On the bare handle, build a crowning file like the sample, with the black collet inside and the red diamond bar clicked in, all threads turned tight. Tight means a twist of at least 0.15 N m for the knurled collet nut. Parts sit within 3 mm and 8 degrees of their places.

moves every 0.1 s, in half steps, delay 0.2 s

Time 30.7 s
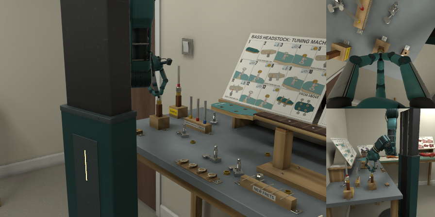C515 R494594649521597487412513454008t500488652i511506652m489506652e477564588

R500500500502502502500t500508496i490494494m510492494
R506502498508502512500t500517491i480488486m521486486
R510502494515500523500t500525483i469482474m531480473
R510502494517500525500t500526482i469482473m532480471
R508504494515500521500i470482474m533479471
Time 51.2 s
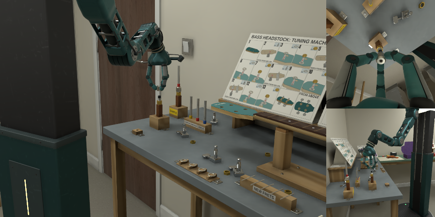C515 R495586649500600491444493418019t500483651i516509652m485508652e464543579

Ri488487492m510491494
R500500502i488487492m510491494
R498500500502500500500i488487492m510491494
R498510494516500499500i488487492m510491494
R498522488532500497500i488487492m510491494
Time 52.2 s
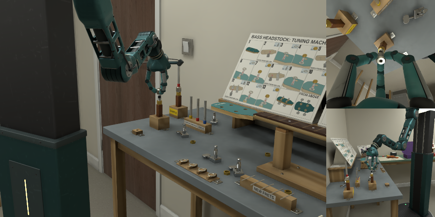C515 R495591647503599517444515419019t500483651i516509652m485508652e460554564

R500508506i488486492m510491494
R500506502i488486492m510491494
R500508498i488486492m510491494
R500508496i488486492m510491494
R500506498i488486492m510491494
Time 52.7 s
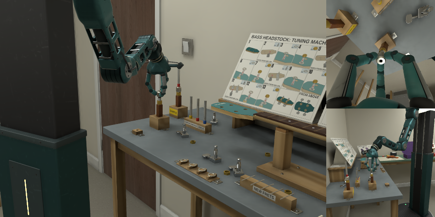C515 R495593648503599517444515419019t500483651i516509652m485508652e460554564

R500506500i488486492m510491494
R500506502498500500500i488486492m510491494
R500506504488500500500t501514493i488486492m510491494
R500504506480500501500t501514493i488486492m510491494
R500502506484500501500t501514493i488486492m510491494
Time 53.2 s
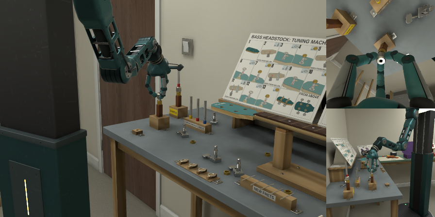C515 R495595648502599513444512418019t500483651i516509652m485508652e461553566

Rt501514493i488486492m510491494
Rt501514493i488486492m510491494
Rt501514493i488486492m510491494
Rt501514493i488486492m510491494
Rt501514493i488486492m510491494
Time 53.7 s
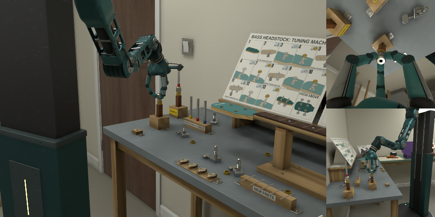C515 R495596648502600506444506418019t500483651i516509652m485508652e461551569

R500502502496500500500t501514493i488486492m510491494
R500504504488500500500t501514493i488486492m510491494
R500504504486512502500t501514493i488486492m510491494
R500502502492540502500t501514493i488486492m510491494
R500500500496568500500t501514493i488486492m510491494
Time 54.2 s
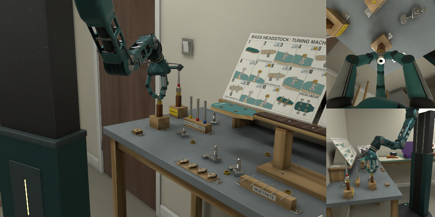C515 R495596649501600499441500420019t500483651i516509652m485508652e462548573

R500500500498592500500t501514493i488486492m510491494
R502500502500606500500i488486492m510491494
R502500504500610498500t501513493i488486492m510491494
R502500502500600498500i488486492m510491494
R502500502500580498500t501513493i488486492m510491494
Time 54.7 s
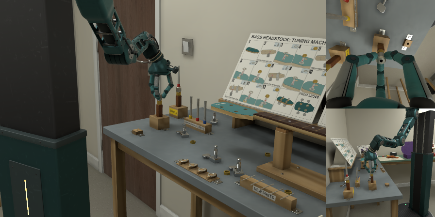C515 R495597649499600498400499492019t500483651i516509652m485508652e461538585

R502500500500564498500t501513494i488486493m510491494
R500500500502560500500t501513494i488486493m510491494
R500500500506560500500t501513494i488486493m510491494
R500500498510564498500i488486492m510491494
R500500498510548498500t501514493i488486492m510491494
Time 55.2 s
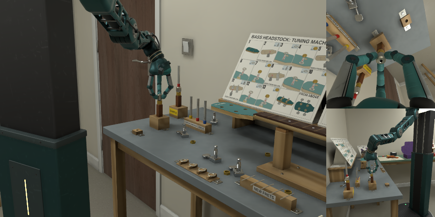C515 R495597649499600501417499555019t500483651i516509652m485508652e465521597

R502500500506522500500t501513493i488486492m510491494
Rt501513494i489486493m510491494
Rt501513494i489486493m510491494
Rt501512494i488489493m510492494
Rt500506497i495494497m505496497
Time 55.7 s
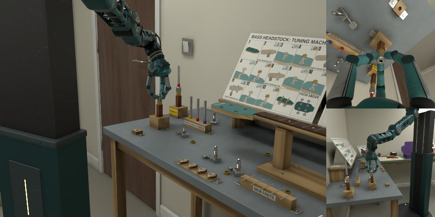C515 R496597649501600505431497572019t500483651i516509652m485509652e466519598

Rt500500499i500500501m499500500
R500500500t500499500i501500500
Rt500499500i501501500m499501500
Rt500498500i501501499m498501500
Rt500497500i502501500m497502500
Rt500497500i503502500
Rt500499500i502501500
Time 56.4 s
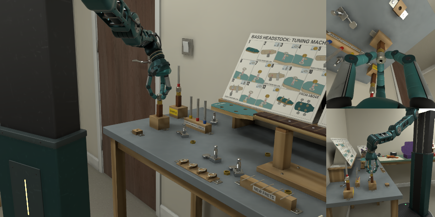C515 R496597649501600505431497572024t500480652i518510652m483510652e466520597

hold
Rm498501500
R500500500502490506500t500499501i501500500
R502500500507478516500t500498501
R506500496509470520500
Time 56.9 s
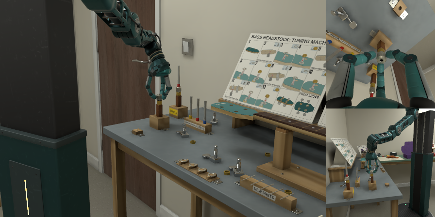C515 R495597649499600506429495570030t500477652i521512652m480512652e466522596

R506498496511466522500
R504498498507446518500t500499500
R502500502502414508500
R500502504502396502500
R498500504502390500500
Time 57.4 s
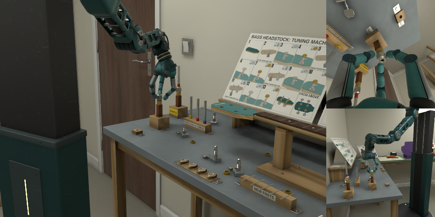C515 R496596648479598505406479527032t500475652i521512652m479512652e468532588

R498500504500388498500
R500500502500390498500
R500500502502402500500t500505500i496498500m504498500
R500500502502420500500
R500500502500448500500t500505500i496498500m504498500
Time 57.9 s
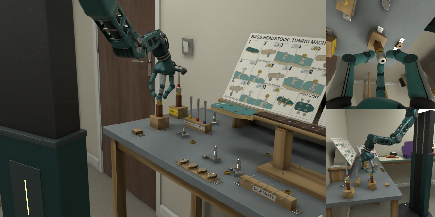C515 R496596649484598486427479435030t500476652i520512652m480512652e468537584

R500500500500478500500t500505500i496498500m504497500
Rt500505500i501500500m501500500
Rt500503500
R502502498500518500500t500504497i492496496m508496496
R502500498500544500500t500508496i485491493m515492493
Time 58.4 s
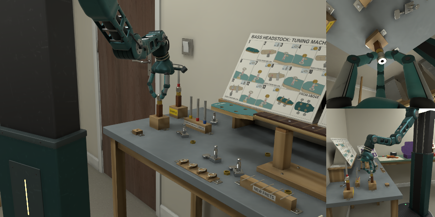C515 R496596649488598483445479419023t500483653i519511653m482510653e468537583

R502500498500572500500t500509495i484491492m516491492
R502500498500594500500
R500498496500604500500t500509495i484491492m516491491
R500498496500608500500t500510495i483491491m517491490
R500498498498608500500i483491491m518491490
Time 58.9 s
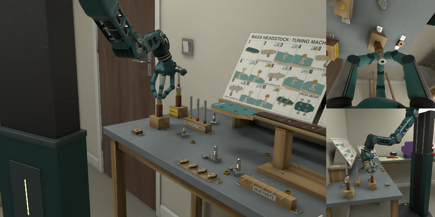C515 R496597649480598493409479465019t500485651i517510652m484509652e468536585

R498498498498608500500i483491491m518491490
R498498498500608500500i483491491m517491490
R498498498500608500500
R498498498498608500500i483491491m518491490
R496500498498608500500i483492491m518491490
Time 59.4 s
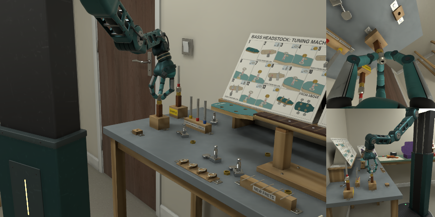C515 R496597648485598515430479568018t500485651i516509652m484509652e469529590

R496500498500608500500i483492491m518491490
R496498500500608500500i483492491m518491490
R498498500500608500500i483492491m518492490
R498500502500608500500i483492491m518492490
R498500502500608500500t500509496i483492491m518492490
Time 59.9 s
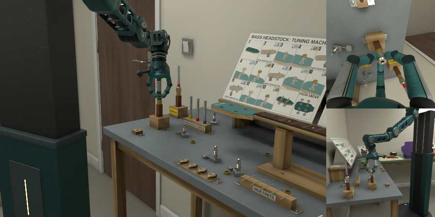C515 R495597648503598521512479597018t500485651i516509652m484509652e472524593

R498498502500610500500i483492491m518492490
R500500502500610500500i482492491m518492490
R500500504502608500500i482492491m518492490
R502500504502608500500i482492491m518492490
R502500504502608500500i482492491m518492490
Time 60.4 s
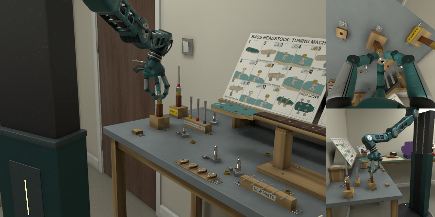C515 R495597649520598506593479529018t500485651i516509652m484509652e474526591

R504500504500608500500i482493491m518492490
R504500502500608500500i482493491m518492490
R504500502502608498500i482493491m518492490
R504500502502608498500i482493491m519492490
R504500502500608500500i482493491m519492490
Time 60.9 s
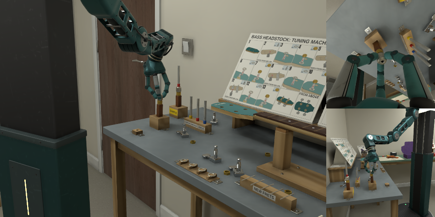C515 R495597649515598485573479435018t500485651i516509652m484509652e472533586

R504500502500608500500i482493491m519493490
R502500502500596498500i482493491m519493490
R500500500500578498500i482493491m519493490
R500500500500550498500i482493491m519493490
R500498500500522500500i482493491m519493490
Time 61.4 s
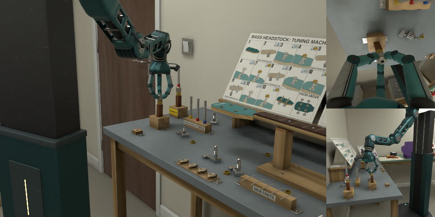C515 R496597649498598479492479403018t500485651i516509652m484509652e470537583

Ri482493491m519493490
Ri482493491m519493490
Ri482493491m519493490
Ri482494491m519493490
Ri482494491m519493490
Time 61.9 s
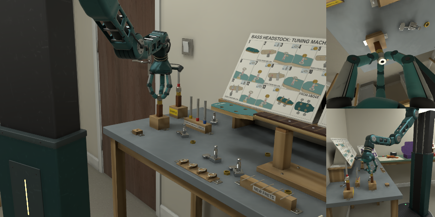C515 R496597649496598479482479404018t500485651i516509652m484509652e470537583

R500498498i482494491m519493490
Ri481494491m519493490
Ri481494491m519493490
Ri482494491m520493490
Ri482494491m520493490
Rt500506497i487496494m514495493
Rt500502499i496499498m504499498
Rt500499500i501500500m499500500
Rt500499500m499501500
Rt500498500i501501500m499501500
Rt500498500i502501500m499501500
R498498500t500495500i504502500m497502500
Rt500494501
Ri501501500
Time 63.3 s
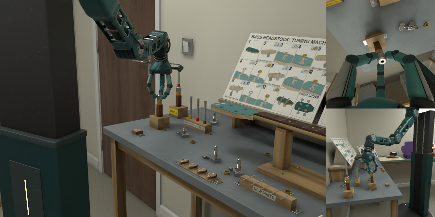C515 R496597649496598479482479404024t500482652i519511652m481511653e469537583

hold
R500500500500494500500t500499500
R500500500500470500500t500499500
R498500498500442500500
R498500498500416500500
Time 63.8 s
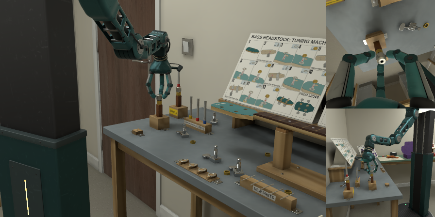C515 R495596649497598479487479403032t500476652i521512652m479512653e469537583

R496500498500400500500
R496500498500394502500
R498500498500392502500
R500498498502392502500
R500500496500392502500
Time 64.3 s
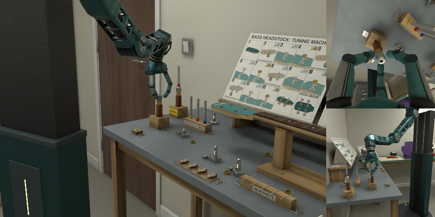C515 R495596649516598485573479435033t500475652i521512652m479512653e472534585

R500500496500392500500
R500500498500392500500
R500500498500392500500
R500498496500392500500
R502498496498392500500
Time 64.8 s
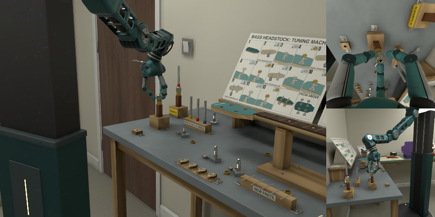C515 R495596648520598507593479529033t500475652i521512652m479512653e474527590

R502498498498392500500
R502500498500392502500
R502500500500392502500
R502500500500392500500
R502500500500392498500
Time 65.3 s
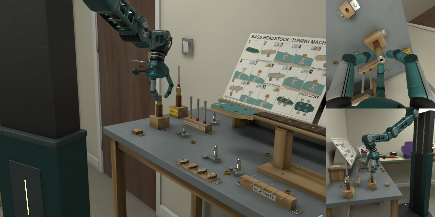C515 R496596648504598521523479595033t500475652i521512652m479512653e473523593

R502500500500392498500
R502500502500392500500
R502500502500392500500
R502500504500392500500
R500502504500392500500
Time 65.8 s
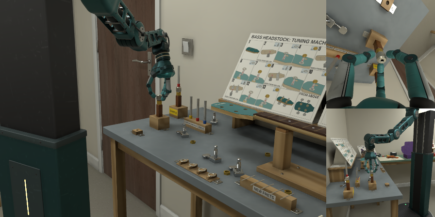C515 R496596648486598516437479575033t500475652i521512652m479512653e470527591

R500500504500392500500
R500500502502392498500
R498500502502392500500
R498500502500392500500
R500500504502396500500t500503500i498499500m503498500
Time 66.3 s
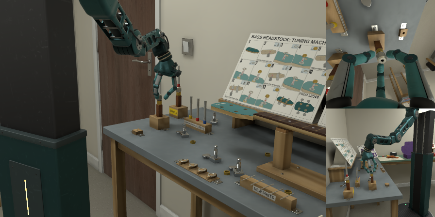C515 R496596649479598494406479474033t500475652i521512652m479512653e468535586

R500500502502412500500t500505500i496498500m505497500
R500500500500434500500t500505500
R500500500500466500500t500505500i496498500m505497500
R500500500502490500500t500505500i496498500m505497499
Rt500501500i499500500m502499499
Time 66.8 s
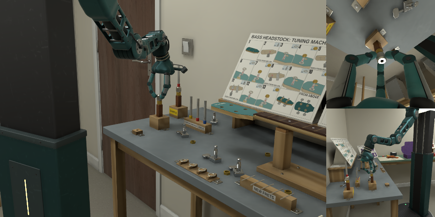C515 R496596649488598482445479419023t500481653i518510652m483510653e468537584

R502502498500506500500t500505497i493496496m508496496
R502502498498530500500t500510495i487492493m514492493
R502500498498558500500t500513494i484491491m517490490
R502500498500584500500
R502500496500602500500
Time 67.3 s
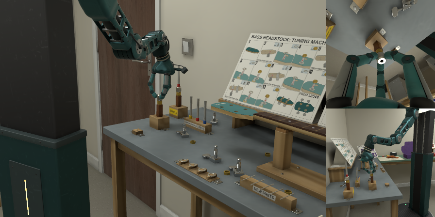C515 R496596649486598484433479429020t500483652i516510652m484509653e468537584

R500500496500608500500
R500500496500608500500
R498500496498608500500
R498500498498608500500
R498498498500608500500
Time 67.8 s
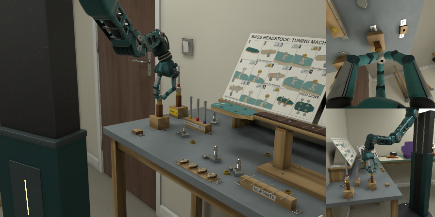C515 R496597648479598505405479524019t500483652i516509652m485509652e468533588

R498498498500608500500
R498500498500608500500
R496500498500608500500
R496498500500608502500
R496498502500608502500
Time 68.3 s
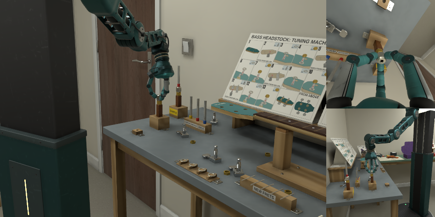C515 R495597648495598520472479594019t500483652i516509652m485509652e470526592

R498500502500608500500
R498500502500608500500
R498500502500608500500
R500500504500608500500
R500500504502608500500
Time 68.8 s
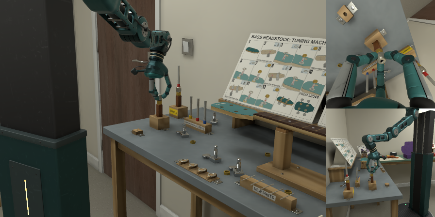C515 R495597648515598515566479572019t500483652i516509652m485509652e473523593

R500500504502610500500
R502500504500610500500
R502500504500608500500
R502500502502608500500
R502500502502608500500
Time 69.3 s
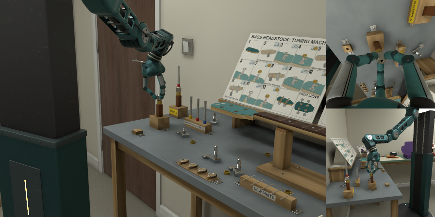C515 R495597649520598495596479480019t500483652i516509652m485509652e473529588

R504500502500608498500
R504500502500608498500
R502500502500608498500
R502500500500604500500
R502500500500588500500
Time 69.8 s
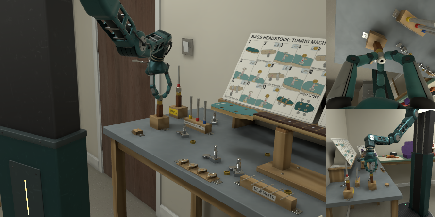C515 R495597649506598480531479408019t500483652i516509652m485509652e471536584

R502500500500566498500
R500500500500534498500
R500500500500510498500
hold
R500500500500500500500
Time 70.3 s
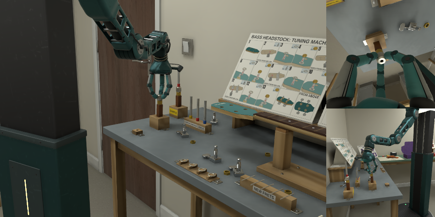C515 R496597649496598480483479404019t500483652i516509652m485509652e469537583

Rt500509496i489493495m511494494
Rt500503499i497498499m503498499
R500498498t500499500i501500500m499500500
Rt500499500i501501500
Rt500498500i501501500m499501500
Rt500498499i502501499m498501499
Rt500495500i504502500m496503500
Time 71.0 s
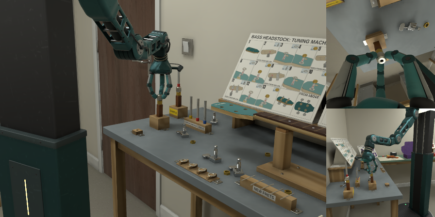C515 R496597649496598480483479404024t500480652i518511652m483510653e469538583

Ri503502500m496502500
hold
hold
R500500500500494500500
R498500500500470500500
R498500500500444500500
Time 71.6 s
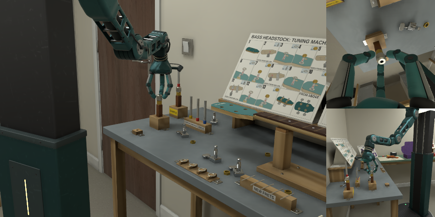C515 R496597649496598480483479404033t500476652i522512652m479512653e469538583

R498500500500420500500
R496500498500404500500
R496500498500396502500
R498500498500396502500
R500498498500396500500
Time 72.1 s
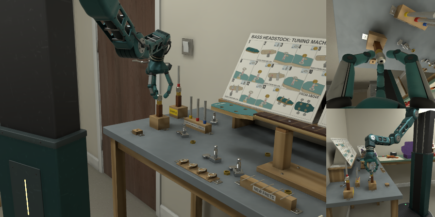C515 R495597649512598483556479420033t500476652i522512652m479512653e471535584

R500500498500396500500
R498500498500396502500
R500500496500396502500
R500498496500396500500
R500500496500396500500
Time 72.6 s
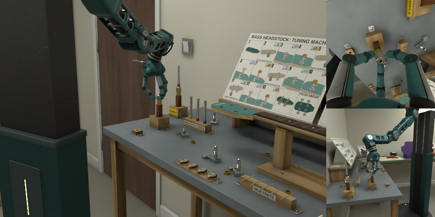C515 R495597648521598501598479504033t500476652i522512652m479512653e474529589

R502500498498396500500
R502498498498396500500
R502498498500396500500
R502500498500394500500
R502500498500396500500
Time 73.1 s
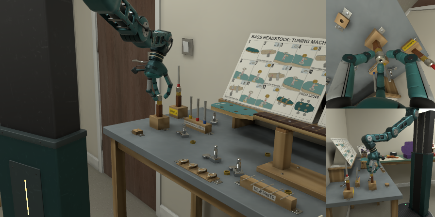C515 R495597648511598518550479584033t500476652i522512652m479512653e473523593

R502500500500396500500
R502500500500396500500
R502500502500396500500
R502500502500394500500
R502500502500398498500t500503500i498499500m503498500
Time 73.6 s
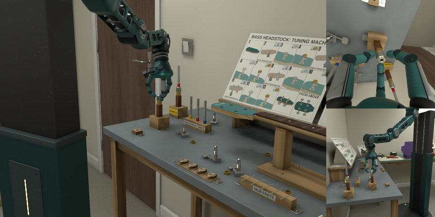C515 R496596648492598520466479591033t500476652i522512652m479512653e471525592

R500500502500416498500t500505500i496498500m505497500
R500500502500436500500t500505500
R500500500500466500500t500505500i496498500m505497500
Rt500505500i496498500m505497500
R500502500t500501500i499500500m501499500
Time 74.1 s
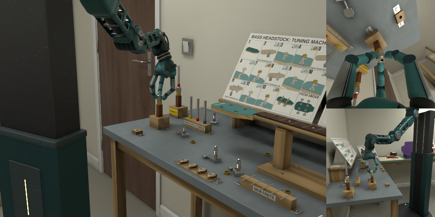C515 R496596648481598508411479541024t500481653i519511652m483510653e469531589

R500502500500506500500t500508496i489494495m511494494
R500502500500528500500t500516491i479488487m521488486
R498500498500556500500t500518490i477487485m523487484
R498500498500582500500t500514493i481489489m518490489
R496500498500598500500
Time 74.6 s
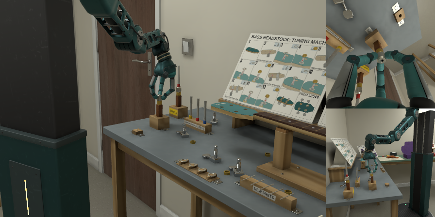C515 R496597648483598512421479558018t500484652i517510652m486508652e469530590

R496498498500604500500t500514493i480489489m519490489
R496498498500604500500t500517491i478487486m521488486
R496498500500604500500t500519490i476486484m523487484
R496498502500604500500t500519489i475485483m524486483
R498498502500604502500
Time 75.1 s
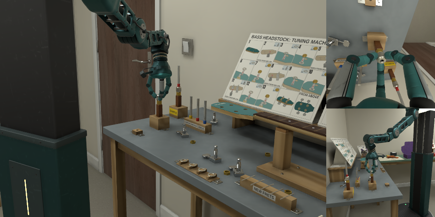C515 R495597648499598521493479598018t500484652i517510652m486508652e471525593

R498500502500606502500
R498500502502606500500
R498498502502604500500
R500500504500604500500
R502500504500604500500
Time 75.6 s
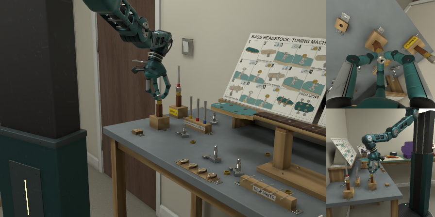C515 R495597648517598512579479558018t500484651i517510652m486508651e473524592

R502500504500604500500
R502500504500604500500
R502500502502604498500
R502500502502606498500
R504500502500606500500
